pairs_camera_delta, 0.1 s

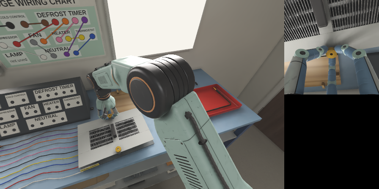R -178 117 693, 0 72 69, -94 -24 25, 19, tips 0 -18 146, 15 7 146, -15 10 146. Base. Camera 633, 0 -72 -69

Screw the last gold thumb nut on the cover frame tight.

position x=+1 y=-1 z=-1 rotation rx=+0.0 ry=+21.4 rz=+21.0 grip=-15 thumb thumb_x=+0 thumb_y=+12 thumb_z=-6 index index_x=-17 index_y=-5 index_z=-9 middle middle_x=+15 middle_y=-13 middle_z=-10 | base forward=+0 left=+0 turn_left=+0.0
